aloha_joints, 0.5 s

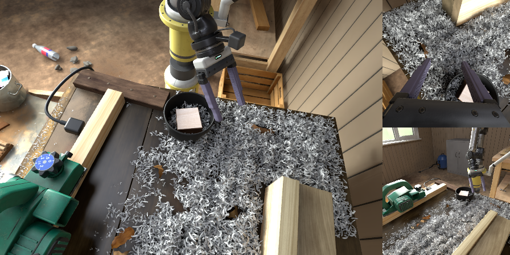R joints -10 -14 60 111 -64 -27 -149, 353 164 875, 45 50 -74, 75 -66 1, 68. Camera 680 86 1320, -50 -1 -87, -15 99 8
[-0.181, -0.241, 1.040, 1.937, -1.116, -0.471, -2.601, 0.85]

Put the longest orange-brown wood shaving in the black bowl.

[-0.232, -0.039, 0.875, 1.901, -1.465, -0.575, -2.523, 0.85]
